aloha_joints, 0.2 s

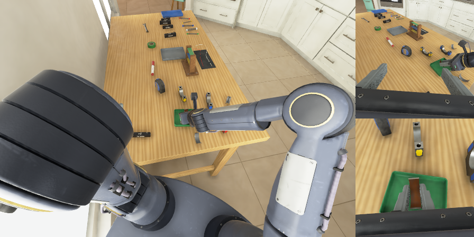R joints -30 55 15 104 63 -25 103, 473 172 36, 53 44 -72, 63 -78 0, 20. L joints 88 -30 -3 131 63 83 57, 253 385 267, 90 -12 -42, -14 -99 -2, 110. Torso joints 490. Camera 38 30 644, 53 23 -82, 41 -91 0
[1.527, -0.520, -0.060, 2.287, 1.100, 1.454, 1.001, 1.00, -0.526, 0.959, 0.260, 1.813, 1.095, -0.437, 1.797, 0.18, 0.490]

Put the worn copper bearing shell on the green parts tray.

[1.527, -0.520, -0.060, 2.287, 1.100, 1.454, 1.001, 1.00, -0.544, 0.984, 0.234, 1.787, 1.157, -0.416, 1.745, 0.17, 0.490]
